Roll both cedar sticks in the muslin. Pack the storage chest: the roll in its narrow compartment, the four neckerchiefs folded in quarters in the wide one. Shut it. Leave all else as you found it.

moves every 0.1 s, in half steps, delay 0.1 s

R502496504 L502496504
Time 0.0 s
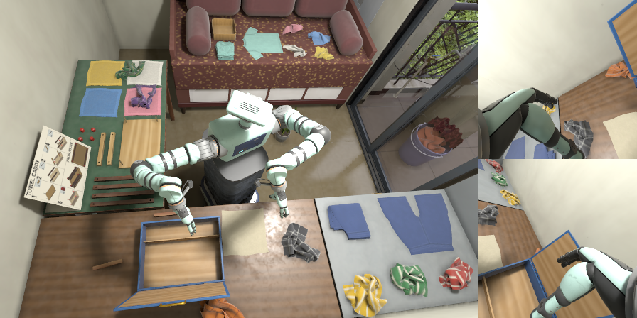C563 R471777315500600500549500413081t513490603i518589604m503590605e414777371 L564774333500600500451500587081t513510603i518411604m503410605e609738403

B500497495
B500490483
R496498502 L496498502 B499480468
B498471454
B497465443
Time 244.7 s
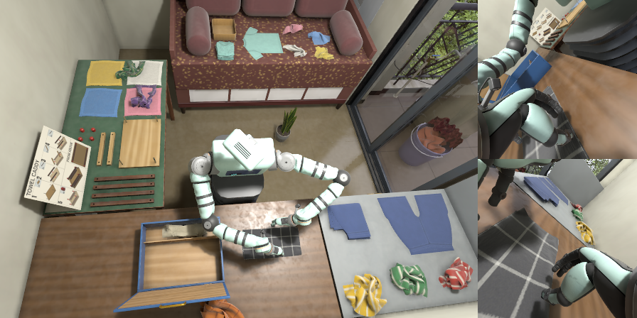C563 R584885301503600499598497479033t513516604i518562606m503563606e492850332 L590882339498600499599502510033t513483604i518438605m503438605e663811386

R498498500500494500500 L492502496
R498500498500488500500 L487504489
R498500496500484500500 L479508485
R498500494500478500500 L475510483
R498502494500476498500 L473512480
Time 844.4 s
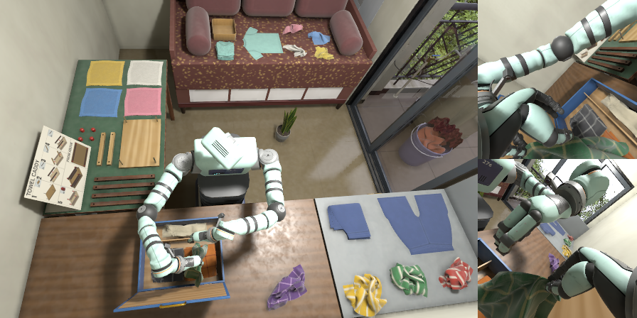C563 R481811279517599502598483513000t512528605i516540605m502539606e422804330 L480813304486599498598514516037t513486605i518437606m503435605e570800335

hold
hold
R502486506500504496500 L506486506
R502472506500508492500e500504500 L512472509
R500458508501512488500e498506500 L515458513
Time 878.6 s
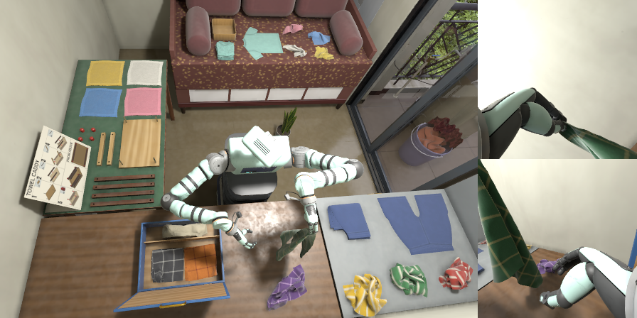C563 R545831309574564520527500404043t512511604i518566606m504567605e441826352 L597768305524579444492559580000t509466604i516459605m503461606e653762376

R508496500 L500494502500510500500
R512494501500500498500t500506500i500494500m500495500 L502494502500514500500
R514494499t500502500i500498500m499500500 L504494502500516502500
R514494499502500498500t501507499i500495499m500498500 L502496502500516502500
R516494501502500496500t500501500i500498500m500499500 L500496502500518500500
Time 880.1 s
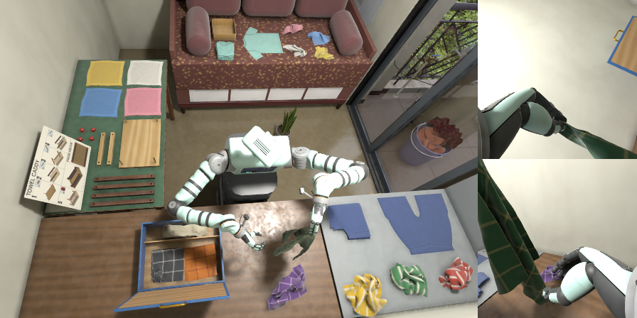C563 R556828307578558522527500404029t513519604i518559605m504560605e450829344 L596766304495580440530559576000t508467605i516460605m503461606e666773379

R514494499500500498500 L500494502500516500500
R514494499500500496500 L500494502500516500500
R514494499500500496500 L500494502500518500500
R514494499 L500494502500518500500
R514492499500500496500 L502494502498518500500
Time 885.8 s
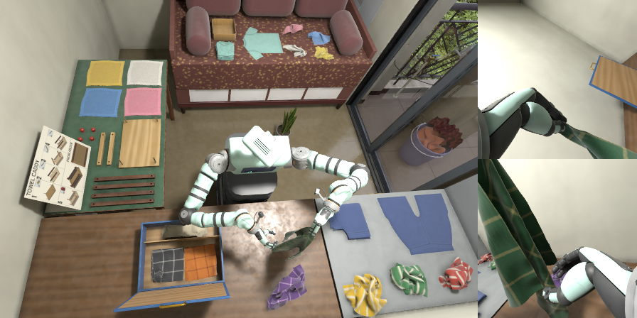C563 R573830309584553511513500401029t513519604i518560605m504560605e464835337 L595764303474580445555559560000t508467605i516460605m503460606e670779379

R527514512
R526514509
R522512507
R518508505
R512504505
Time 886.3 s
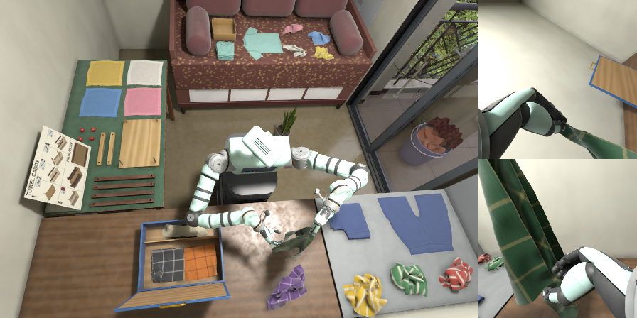C563 R581835311584553509510500401029t513519604i518560605m504560605e472840335 L595764303474580445555559560000t508467605i516460605m503460606e670779379

R508502504
hold
hold
hold
hold
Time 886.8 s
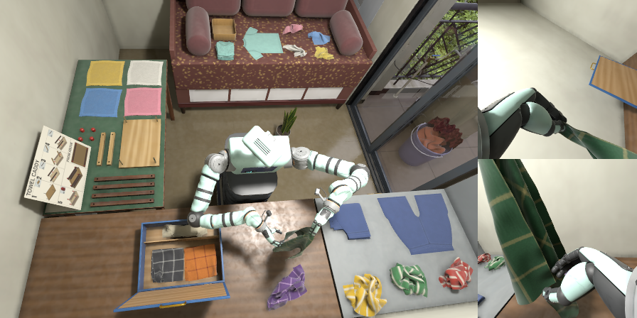C563 R582836311584553509510500401029t513519604i518560605m504560605e474841335 L595764303474580445555559560000t508467605i516460605m503460606e670779379

hold
hold
R498498502
hold
R498496502
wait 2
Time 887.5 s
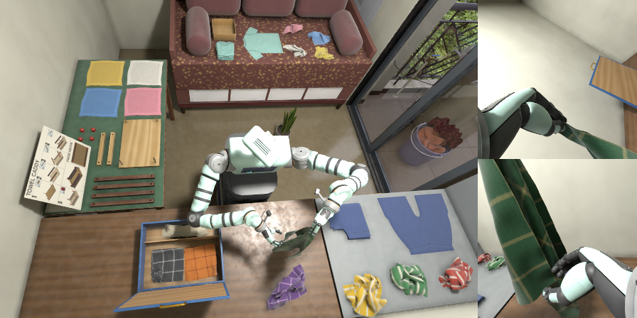C563 R582836311584553509510500401029t513519604i518560605m504560605e474841335 L595764303474580445555559560000t508467605i516460605m503460606e670779379

hold
R502498500
R504500500
R506502500
R510504499
R512504501
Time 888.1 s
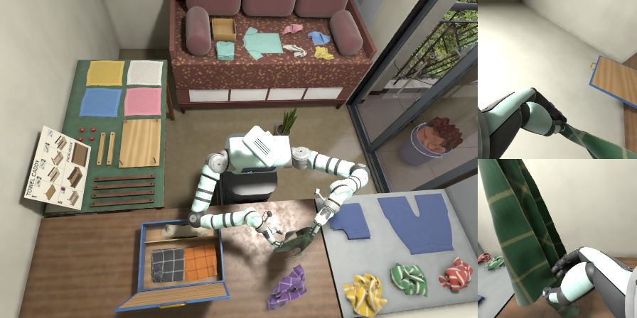C563 R583836311584553509510500401029t513519604i518560605m504560605e475841335 L595764303474580445555559560000t508467605i516460605m503460606e670779379

R510504503
R510504505
R510504505
R510502505
R506502504
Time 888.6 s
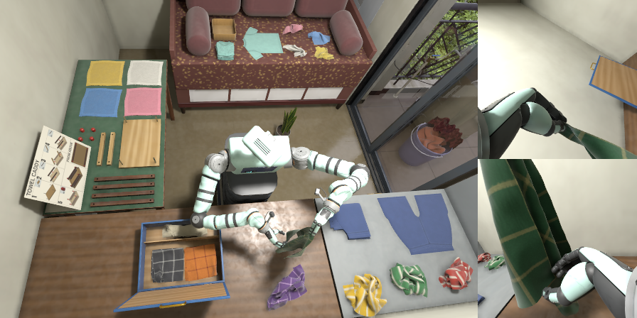C563 R587838311584553509510500401029t513519604i518560605m504560605e479843334 L595764303474580445555559560000t508467605i516460605m503460606e670779379

R504500504
hold
R500498502
hold
hold
hold
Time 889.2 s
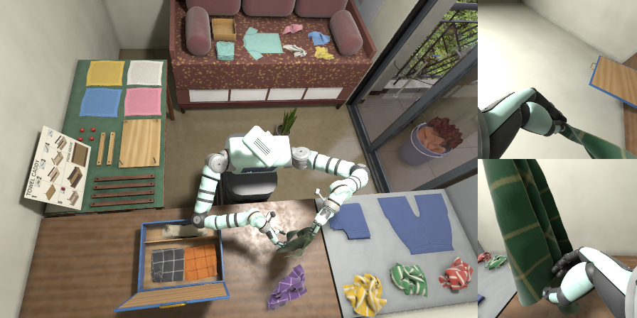C563 R588839311584553509510500401029t513519604i518560605m504560605e479844334 L595764303474580445555559560000t508467605i516460605m503460606e670779379

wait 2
R496494504
R492492504
R488492501
R486492501
R484490501
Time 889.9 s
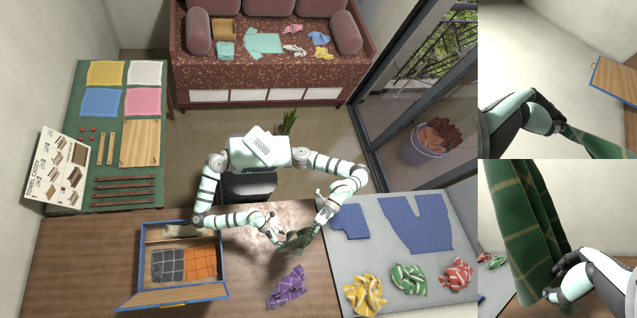C563 R586838311584553509510500401029t513519604i518560605m504560605e478843335 L595764303474580445555559560000t508467605i516460605m503460606e670779379

R484488503
R484488503
R486490501
R490494497
R492496494
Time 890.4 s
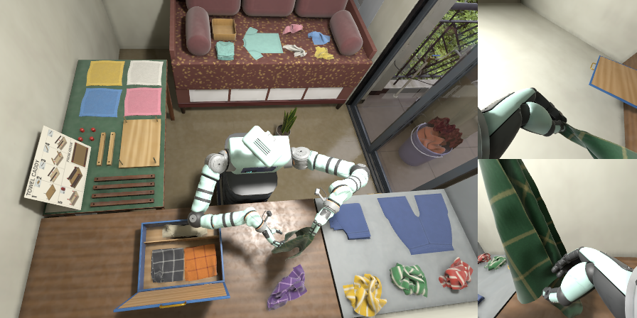C563 R582836311584553509510500401029t513519604i518560605m504560605e474842335 L595764303474580445555559560000t508467605i516460605m503460606e670779379

R496500492
R500500494
R500500496
R500498498
hold
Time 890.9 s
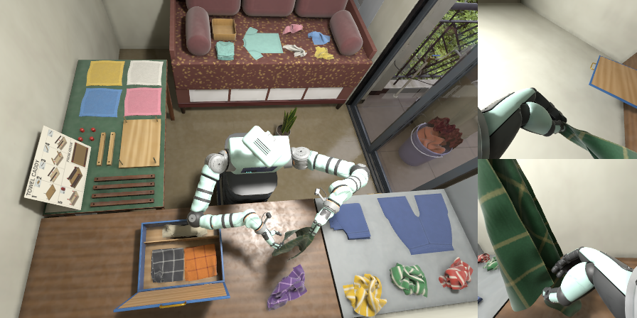C563 R582837309584553509510500401029t513519604i518560605m504560605e474842335 L595764303474580445555559560000t508467605i516460605m503460606e670779379

hold
R498498502
hold
hold
hold
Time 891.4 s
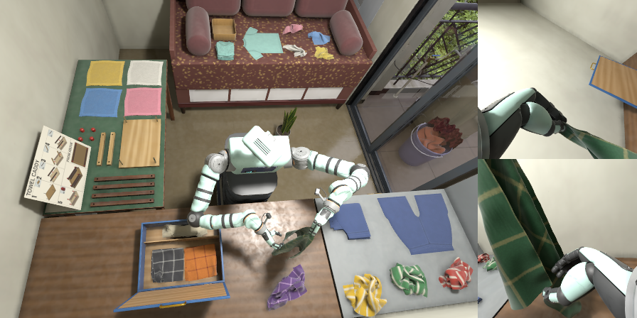C563 R582837309584553509510500401029t513519604i518560605m504560605e474842335 L595764303474580445555559560000t508467605i516460605m503460606e670779379

hold
hold
hold
hold
hold
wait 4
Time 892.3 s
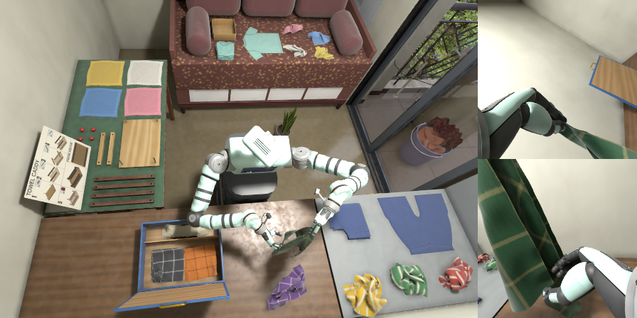C563 R582837309584553509510500401029t513519604i518560605m504560605e474842335 L595764303474580445555559560000t508467605i516460605m503460606e670779379

hold
hold
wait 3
R498490502
R498484504
R498478506
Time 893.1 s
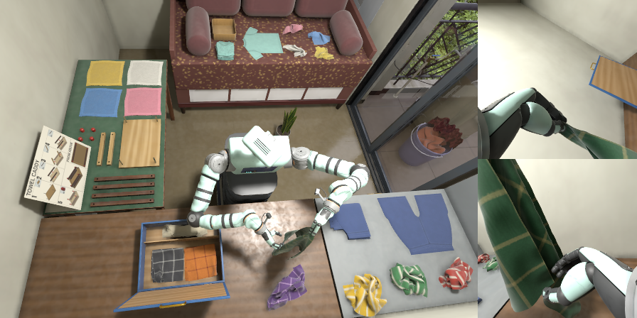C563 R582836309584553509510500401029t513519604i518560605m504560605e474841335 L595764303474580445555559560000t508467605i516460605m503460606e670779379

R496474506
R496470504
R498470504
R498470504
R498470506
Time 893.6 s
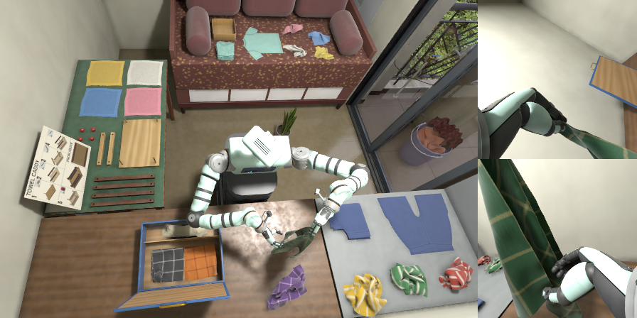C563 R581829309584553509510500401029t513519604i518560605m504560605e474837334 L595764303474580445555559560000t508467605i516460605m503460606e670779379

R498472506
R502472504
R504472504
R504470504
R504472504
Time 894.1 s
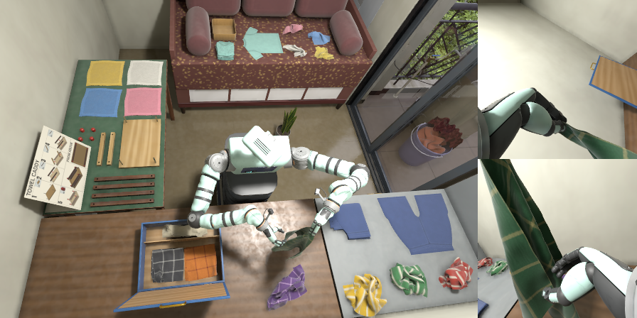C563 R582821310584553509510500401029t513519604i518560605m504560605e475830332 L595764303474580445555559560000t508467605i516460605m503460606e670779379

R506476504
R512486505
R518494505
R520502505
R522506505
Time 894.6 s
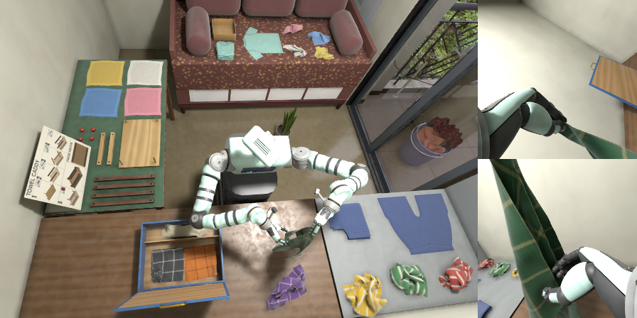C563 R585819311584553509510500401029t513519604i518560605m504560605e479828330 L595764303474580445555559560000t508467605i516460605m503460606e670779379

R518506505
R514504505
R510502505 L498496504
R504500504
hold
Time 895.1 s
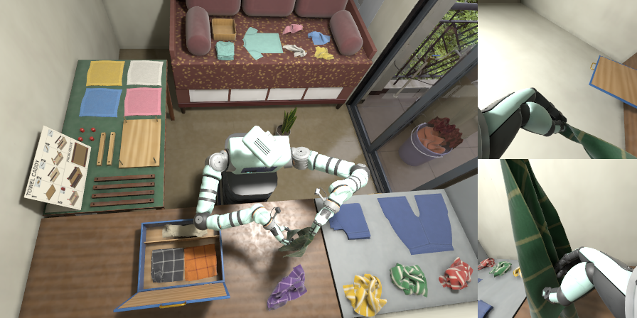C563 R590821311584553509510500401029t513519604i518560605m504560605e483830330 L595764303474580445555559560000t508467605i516460605m503460606e670779379

R500498502
hold
hold
hold
hold
hold
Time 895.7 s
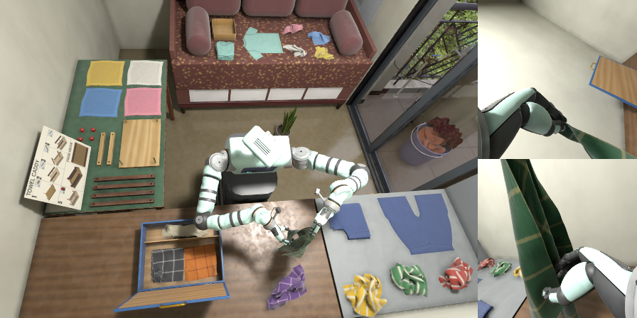C563 R590821311584553509510500401029t513519604i518560605m504560605e484830329 L595764303474580445555559560000t508467605i516460605m503460606e671779379

hold
hold
hold
hold
hold
R498496504498504500500
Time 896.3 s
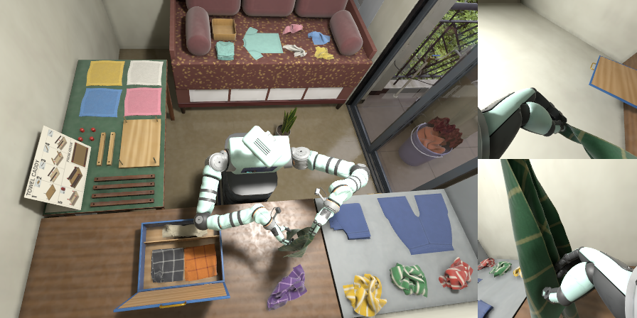C563 R590821311584553509510500401029t513519604i518560605m504560605e484830329 L595764303474580445555559560000t508467605i516460605m503460606e671779379

R500496506498506500500
R501498510500506500500
R501500512500508500500
R501498512500510500500
R499498510500510500500
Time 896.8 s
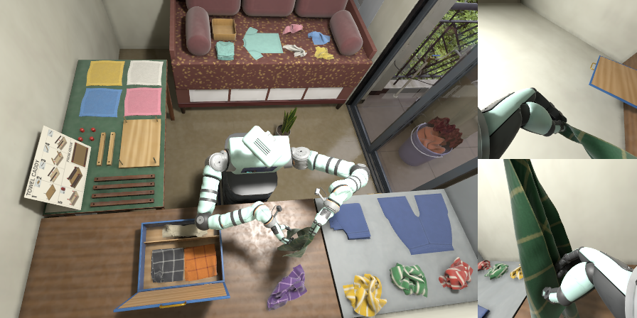C563 R590821312585553504505500400029t513519604i518560605m504560605e485830329 L595764303474580445555559560000t508467605i516460605m503460606e671779379

R500502508500506500500
R498508506500504500500e500502500
R496510504
R496510502
R496512502
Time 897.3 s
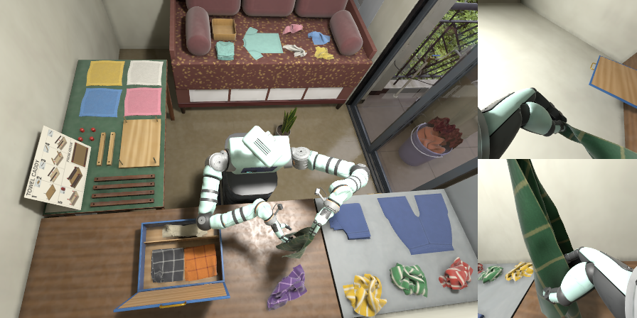C563 R591823314585553499499500400029t513519604i518560605m504560605e486830329 L596764303474580445555559560000t508467605i516460605m503460606e670779379

R498512504
R498512502
R496512502
R496512502
R496512502
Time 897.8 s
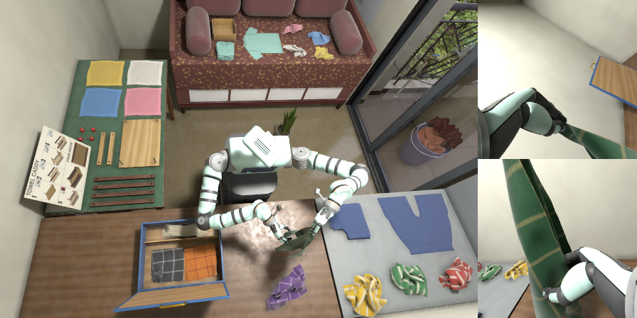C563 R590828314585553499499500400029t513519604i518560605m504560605e485834330 L596764303474580445555559560000t508467605i516460605m503460606e670779379

R496512502
R496512502
R498510502
R498510502
R496512502
